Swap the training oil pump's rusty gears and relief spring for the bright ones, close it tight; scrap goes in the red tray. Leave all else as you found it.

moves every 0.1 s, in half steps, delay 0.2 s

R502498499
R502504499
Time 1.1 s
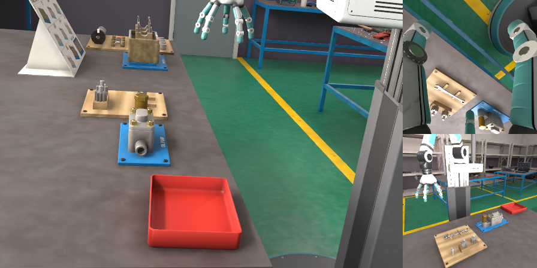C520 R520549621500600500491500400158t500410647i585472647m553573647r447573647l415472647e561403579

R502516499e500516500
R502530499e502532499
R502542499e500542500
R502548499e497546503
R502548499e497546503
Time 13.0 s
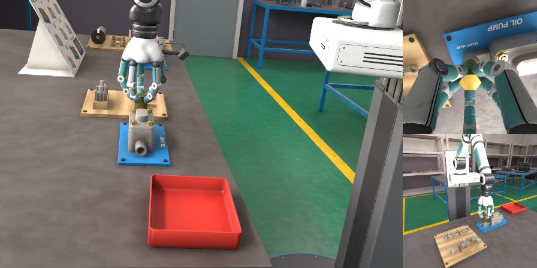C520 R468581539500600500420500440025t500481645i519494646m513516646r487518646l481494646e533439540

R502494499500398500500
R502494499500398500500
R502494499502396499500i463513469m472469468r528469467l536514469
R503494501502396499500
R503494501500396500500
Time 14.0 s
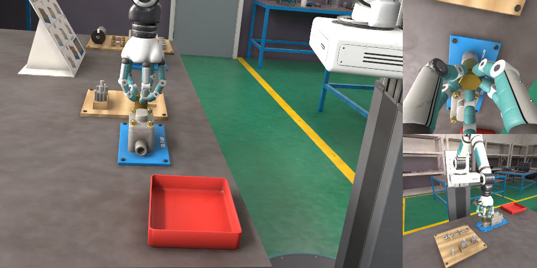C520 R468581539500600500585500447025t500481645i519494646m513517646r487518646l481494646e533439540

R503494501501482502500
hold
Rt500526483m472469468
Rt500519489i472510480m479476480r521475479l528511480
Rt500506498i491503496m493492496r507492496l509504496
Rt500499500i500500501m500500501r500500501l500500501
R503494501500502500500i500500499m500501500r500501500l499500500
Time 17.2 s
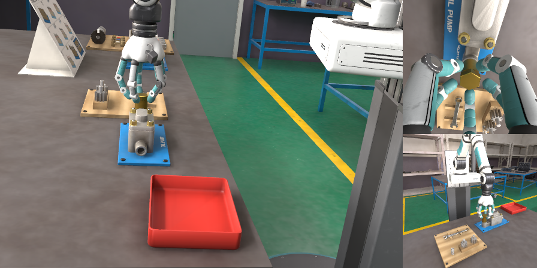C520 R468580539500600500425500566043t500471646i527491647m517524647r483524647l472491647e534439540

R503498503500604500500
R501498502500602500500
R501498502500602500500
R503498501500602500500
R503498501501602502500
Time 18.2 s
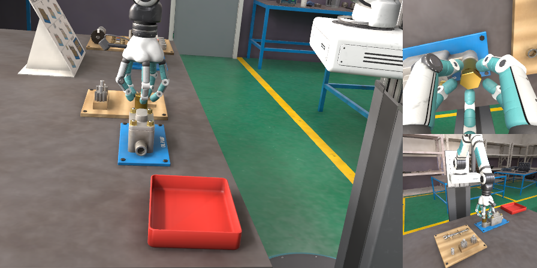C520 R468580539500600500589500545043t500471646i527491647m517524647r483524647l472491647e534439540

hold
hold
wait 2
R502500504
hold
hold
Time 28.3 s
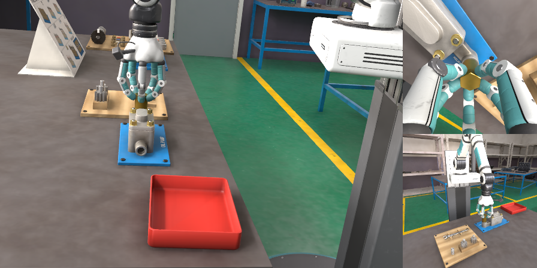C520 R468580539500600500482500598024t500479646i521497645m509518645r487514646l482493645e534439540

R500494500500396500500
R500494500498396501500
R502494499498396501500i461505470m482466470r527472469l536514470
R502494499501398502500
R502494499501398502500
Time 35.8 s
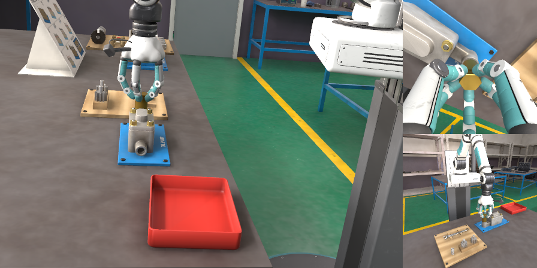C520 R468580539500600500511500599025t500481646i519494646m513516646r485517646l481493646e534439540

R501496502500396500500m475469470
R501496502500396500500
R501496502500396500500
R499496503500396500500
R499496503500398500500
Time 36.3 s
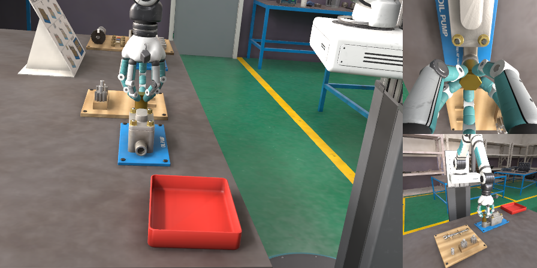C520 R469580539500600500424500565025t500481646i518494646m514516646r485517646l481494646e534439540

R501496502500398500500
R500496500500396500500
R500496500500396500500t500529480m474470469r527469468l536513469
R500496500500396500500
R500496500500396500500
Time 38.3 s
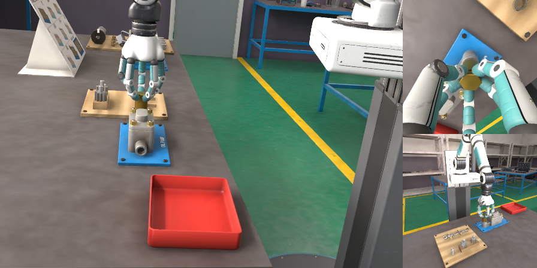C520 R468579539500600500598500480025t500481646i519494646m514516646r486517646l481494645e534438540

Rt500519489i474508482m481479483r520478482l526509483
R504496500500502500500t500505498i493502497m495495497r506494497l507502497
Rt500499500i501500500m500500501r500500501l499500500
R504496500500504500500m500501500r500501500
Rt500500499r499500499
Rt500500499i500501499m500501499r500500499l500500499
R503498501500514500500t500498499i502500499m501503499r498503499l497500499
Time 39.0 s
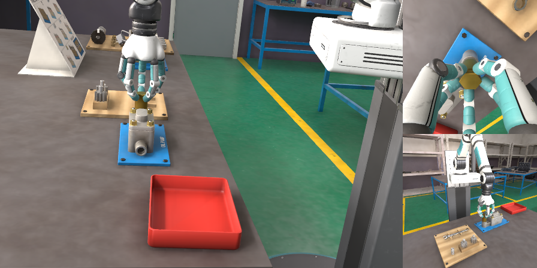C520 R468579539500600500598500479030t500478647i521493647m515517647r485518647l479493647e534438540

R503498501500554500500t500493499i506499499m503507499r497506499l493499499
R503498501500588500500t500492500i507498500m503507500r497506500l493498500
R501498502498602501500t500495500m502504500r499503500l495499501
R501498502500604500500t500498501i502499501m500501501r501501501l498499501
R502498504500604500500
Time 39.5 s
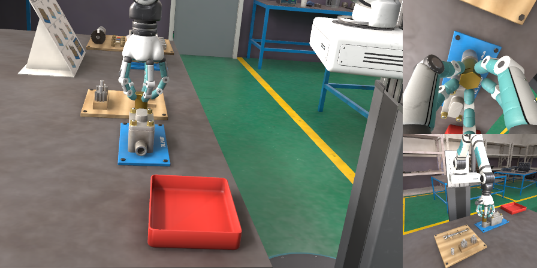C520 R468579539500600500584500445040t500473646i525492646m517523646r482523646l474492645e534438540

R503498501500604500500
R503498501500604500500
R503498501500604500500
R501498502500604500500
R501498502500604500500
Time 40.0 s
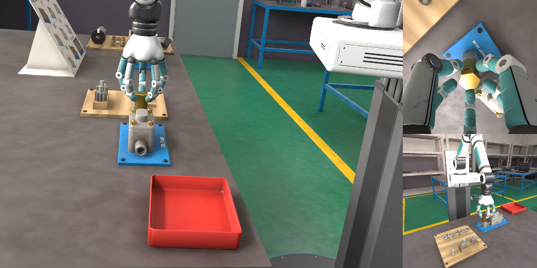C520 R468579539500600500501500400043t500471647i528491647m518524647r483524647l472491646e534438540

R501498502500604500500
R503498501500602500500
R503498501500602500500
R503498501500604500500
R501498502500580500500
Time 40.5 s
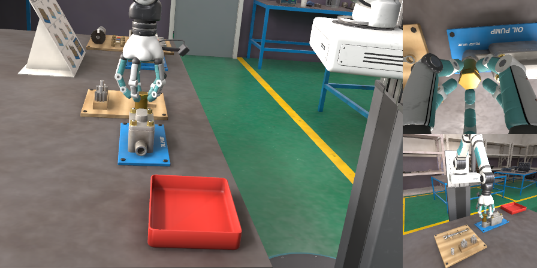C520 R468579539500600500418500443043t500471647i528491647m518524647r483524647l472491646e534438540

R501498502500538500500
hold
hold
Rt500502500i498501500m499499500r501498500l501500500
Rt500505500i495502500m497496500r503496500l504501500
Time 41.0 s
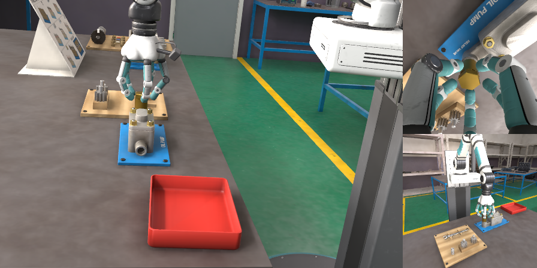C520 R468579539500600500400500496043t500471647i528491647m518524647r483524647l472491646e534439540

Rt500505500r503496500
R503498503501492502500t500505500i495502500m497496500r503495500l504502500
R503498503501456502500t500505500i495502500m497496500r503495500l504502500
R503498501500416500500t500503500i495502500m497496500r503495500l504502500
R501498502500398500500t500500499i497501500m497496500r503495500l504501500
R501498502500394500500t500500499i499499499m499499500r501500499l502500500
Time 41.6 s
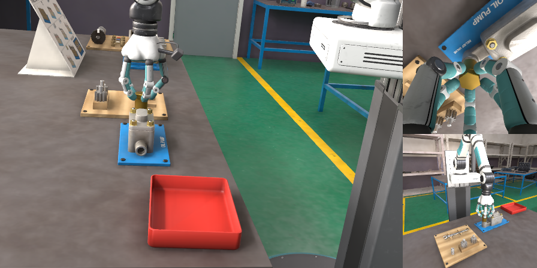C520 R468579539500600500402500482031t500476647i522493647m514519647r486519647l476492646e534438540

R503498501500394500500t500515492i481505489m490486490r512485489l516505491
R503498501500394500500t500527485i466510476m481474478r520474477l530510479
R503498501500394500500t500533479i458512466m477467468r525467467l538513469
R503496501500394500500i459510467r525469468l536513470
R501496502500394500500t500530480
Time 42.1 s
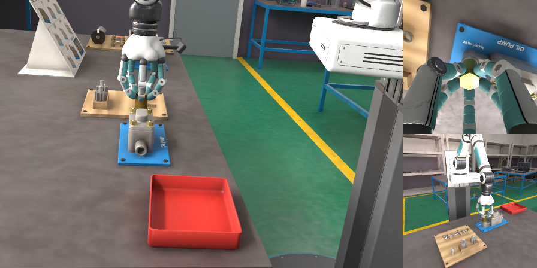C520 R468579539500600500461500408026t500478646i521496646m511517646r487515646l480493646e534438540

R501496502500396500500i460507468m480467470
R501496502500396500500m481467469
R501496502500396500500
R503496501500396500500i459506467m481466469r526470468l535514471
R503494501498416501500
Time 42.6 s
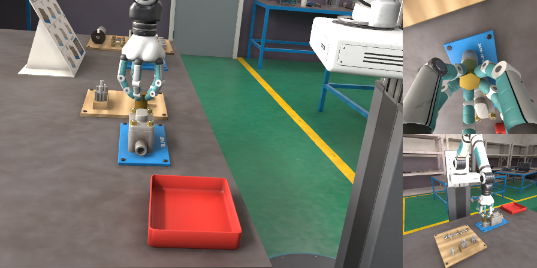C520 R468579539500600500556500417024t500479646i520497646m510517646r487515646l481493645e534438540

R501492502498444501500
R501490502500462500500
R503486501500468500500
R503486501500478500500
Ri458505467m481466469r526470469
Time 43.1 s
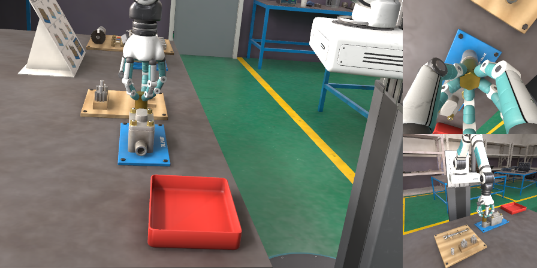C520 R468579539500600500596500470024t500479646i520497646m511517646r488515646l481494645e534438540

R503490501
R503500501500500500500
R501500502
hold
R503484501r523472471l534512472
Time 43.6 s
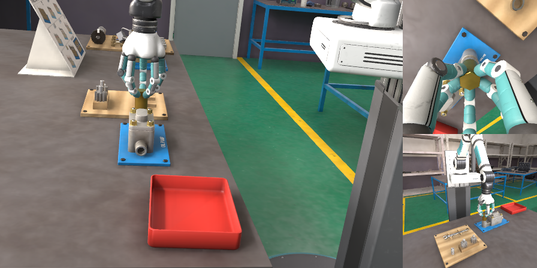C520 R468578539500600500598500480024t500478646i521496647m512516646r489515646l481494645e535437540

R503466501
R503456501
R503454503
R501466502
Ri458505466r523472472
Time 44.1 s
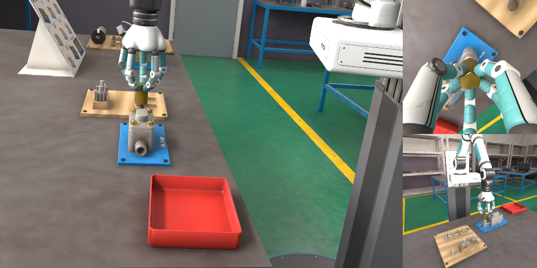C520 R468572539500600500598500480023t500479646i521496647m512516646r490514645l481495645e538435540

hold
hold
R471498508498526501500
R435498511498554501500
R407500515500578500500
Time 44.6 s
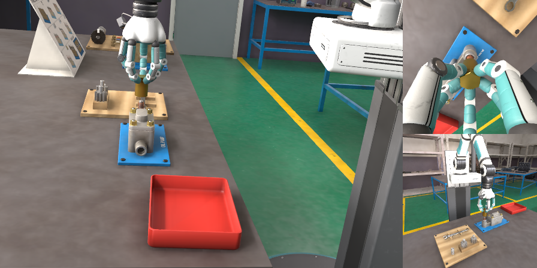C520 R468568539500600500598500480023t500479646i521496647m512516646r490514646l481495645e540433540

R390502517500594500500
R387512518500600500500i457505465r522473472l534511472
R395528517501602502500
R429560512501600502500
R466586506501592502500
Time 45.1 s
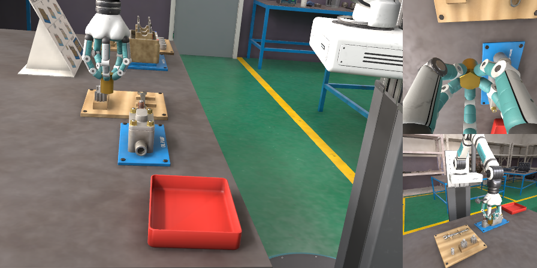C520 R443570542501600500559499419023t500479646i521496647m512516646r490514646l481495645e526448542

R491582504501570502500
R501562502499544503500t501530480i457504465m480466469r522473473
R501540502499522503500
R503528501
R503512501
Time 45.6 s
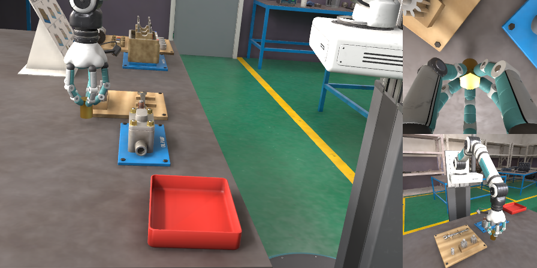C520 R432589544500600500490500400023t500479646i521495647m512516646r490514646l481495645e516468543

Rt501530480r521474474
R503498501
hold
R503498501t501523486i464507474m484473478r517479482l527508481
Rt500508496i486501494m494490494r506492495l510503495
Rt500499500i500500501m500500501r500501500l500500501
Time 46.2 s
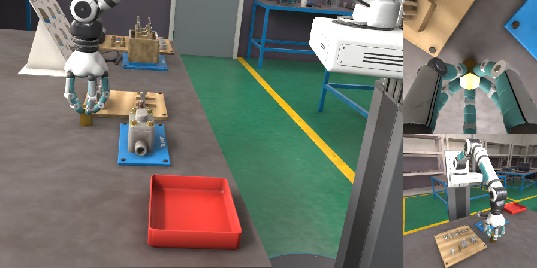C520 R432593544500600500487500401023t500479646i521495647m512516646r490514646l481495645e515470543

Ri500499500m501500500r500501500l499500500
Ri500500499r500500499
Rt500500499i500500499m500500499r501500499l500501499
Rt500498499i501499499m501502499r499501499l498500499
Rt500494499i506497499m504506499r495507499l493498499
Rt500493500i507496499m505508500r494509500l492497500
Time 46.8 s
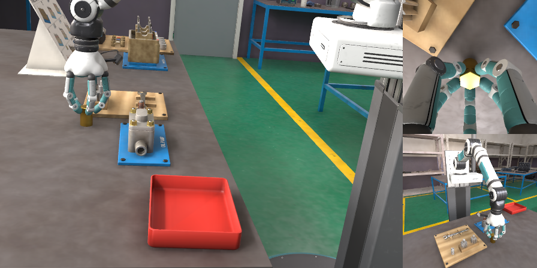C520 R432593544500600500487500401029t500476647i523495647m513518647r488517646l479493646e515470543

R501498502i505496500m504505501r495507501l494498501
R501494502t500499500i502498500r497503501
R503476501t500501500
R503460501
R501468502m499500500
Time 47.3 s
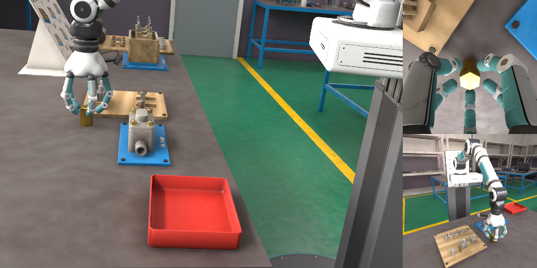C520 R432593544500600500487500401045t500469646i529491646m518524647r483525646l472491646e515470543

hold
hold
hold
R512488497500542500500t500501500i499500500m499498500r501500500l501500500
R520478492500584500500t500504500i495501500m497495500r503497500l504501500
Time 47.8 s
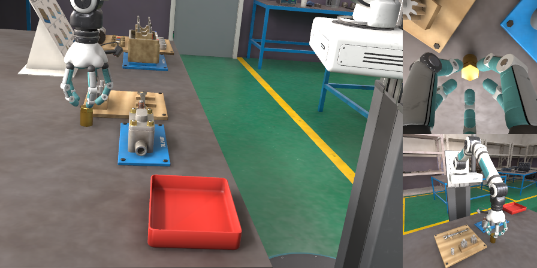C520 R432588544500600500487500401044t500470646i529491646m517524647r482524646l471491646e516467543

R525474488500600500500t500508500i492502500m495493500r505494500l507502500
R529480486500600500500t500510500i490503500m497496500r506491500l510503500
R530484483500600500500t500504500i495502500m497495499r502496500l504501500
R530484483500600500500t500504500i495502500m497496500r503496500l505501500
R529484486500602500500t500503499i495502498m496495498r503496498l504501498
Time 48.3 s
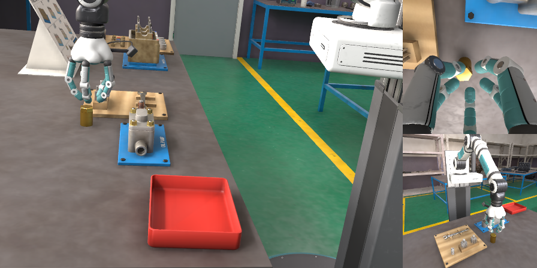C520 R437584541500600500427500432031t500477646i523492647m514519647r486520646l477493646e519460541

R529486486500602500500t500511494i484505491m490486491r510487491l516505491
R531486485498600501500t500501500i499500500m499499500r501499500l502501500
R531486485498600501500t500504498i493502496m495494496r504494497l507502497
R531486485499600498500t500494504i507498505m504506505r496506505l493498505
R530486483499600498500t500499500i500500501m500499500r500500501l500500501
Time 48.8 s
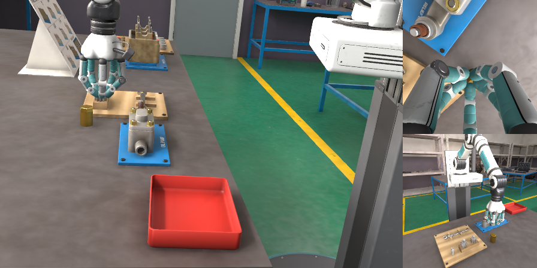C520 R445580537499600500402499520009t500486643i511496642m507509642r493510642l489496642e524452539

R531486485500600500500t500506497i492503495m495492495r505493495l509503495
R531486485500602500500t500499501i503499501m502503501r498502501l497499501
R531486485500602500500r497504502
R531486485500600500500
R531486485500600500500l496499502
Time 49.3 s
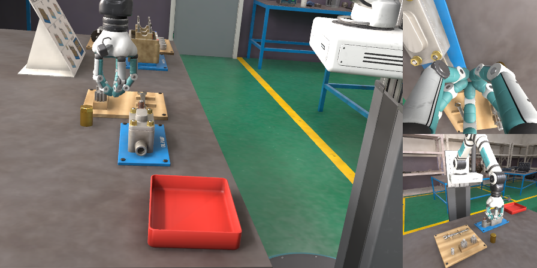C520 R452577532500600500459500591008t500486644i511496643m506509643r493509643l490496643e528446537

R531486485498600501500i502500501
R531486485498600501500
R528486484500600500500
R530488483500600500500
R529488486500594500500
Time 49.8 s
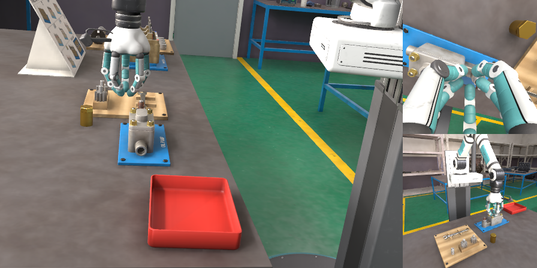C520 R460573527500600500550501586021t500481647i518494646m510515646r489515646l482494646e533439535

R519490492500560500500
hold
hold
R501500502499500498500
hold
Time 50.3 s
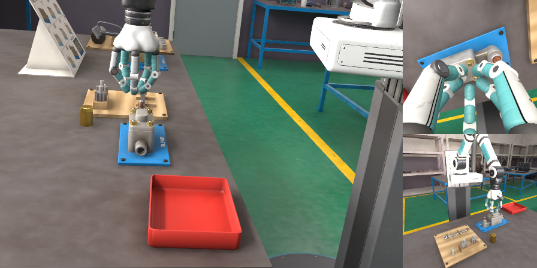C520 R465571524499600500592500539021t500481647i518494646m510515646r489515646l482494646e537436533

hold
R503532503t500502500i499500500m500500501r501499500l501501500
R505562502t500505500i496501500m498497500r503497500l504502500
R503560501m498497500
R500536500t500505500i495502500m497496500r503496500l505501500
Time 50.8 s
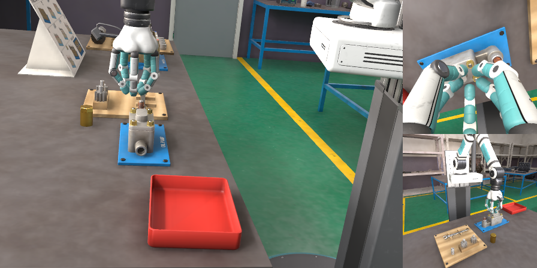C520 R466574524500600500592500539021t500481647i518494646m511515646r489515646l482494646e535438533

R503516501499498503500t500505500i495502500m497496500r503496500l505501500
R503504503501488502500t500505500i495502500m497496500r502496500l505501500
R503498501500454500500t500500499i500500499m501500500r499500500l505502500
R503500501500418500500t500506497i493502496m496494496r504494496l507503496
R503500503500400500500t500514491i481506487m489482487r512484487l517509487
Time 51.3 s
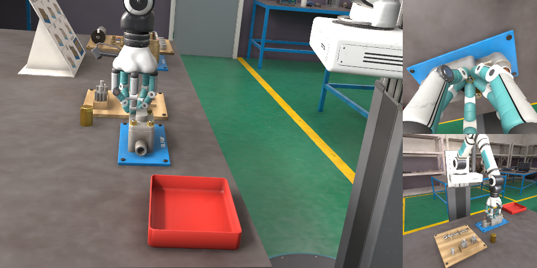C520 R465584524500600500591500540011t500487647i513496647m508512647r492511647l487495647e531443533

R506500504500396500500t500523485i472509479m482474478r519475478l526514477
R510502504500396500500t500524483i473509478m482473476r523473474l527515476
R506508504502396499500t500520486i477507482m486478480r520479479l525511479
R506508504502394499500t500521486i477508481r520478478l525512478
R506508504500394500500t500521485i476508480m486477478r521478477l526512477
